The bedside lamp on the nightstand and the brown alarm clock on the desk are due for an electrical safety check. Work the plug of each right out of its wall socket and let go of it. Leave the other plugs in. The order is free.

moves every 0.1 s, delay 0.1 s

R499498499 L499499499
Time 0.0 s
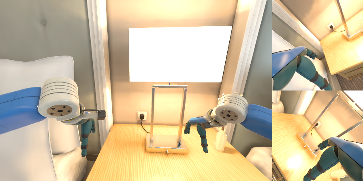C514 R565583355500600500481500598096t515488623i521606624m504606625e628557274 L456568335500600500519500402096t515512623i521394624m504394625e385541279 E489514

E510506
E535519
R500499498 E567537
E593550
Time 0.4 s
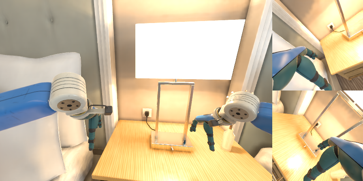C519 R586581341500600500499500600096t515488623i521606624m504606625e634555251 L475566341500600500501500400096t515512623i521394624m504394625e396539299 E500519

E602556
E590549
E561533
hold
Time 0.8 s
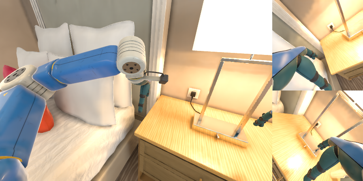C530 R619577306500600500533500595096t515488623i521606624m504606625e633551205 L514562343500600500467500406096t515512623i521394624m504394625e426535330 E519530

hold
hold
hold
hold
hold
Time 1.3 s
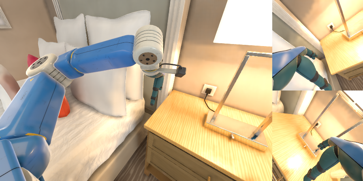C531 R623577300500600500537500593096t515488623i521606624m504606625e632551199 L520561342500600500463500407096t515512623i521394624m504394625e430534333 E522531

hold
B503500494
B509500482
L500499500 B516500468
B523499455
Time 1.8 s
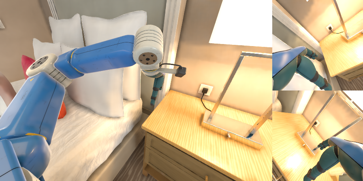C531 R623577301500600500537500593096t515488623i521606624m504606625e633551201 L520561342500600500463500407096t515512623i521394624m504394625e428534331 E522531

B529499443
B533499435
B535499432
B535498430
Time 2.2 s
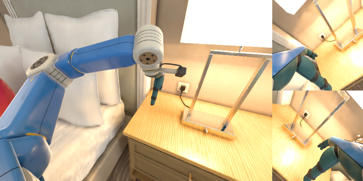C531 R623577300500600500537500593096t515488623i521606624m504606625e632551201 L520561342500600500463500407096t515512623i521394624m504394625e427534329 E522531

B535498430
B532499437
B528499445
B522499456
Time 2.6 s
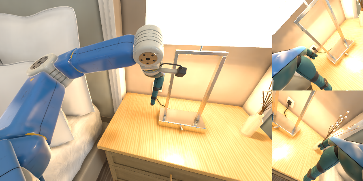C532 R622577300499600500537500593096t515488623i521606624m504606625e632551198 L520561342499600500463499407096t515512623i521394624m504394625e430534332 E522531

B515500469
B508500484
hold
hold
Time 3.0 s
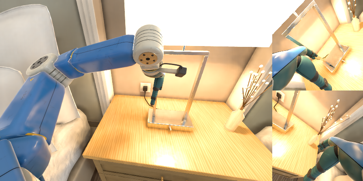C531 R622577300499600500537500593096t515488623i521606624m504606625e632551199 L519561342499600500463500407096t515512623i521394624m504394625e430534333 E522531

hold
hold
hold
hold
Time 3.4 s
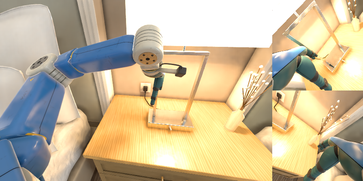C531 R623577300500600500537500593096t515488623i521606624m504606625e632551199 L520561342500600500463500407096t515512623i521394624m504394625e430534333 E522531

hold
L495501505503503502500t500494501i500506501m500507500
L491505511506506504500t500489501i500512501m500512500
L487509518509509507500t500488501i500514501m500512500
L484511522511510509500t500487500i500512500m500512500
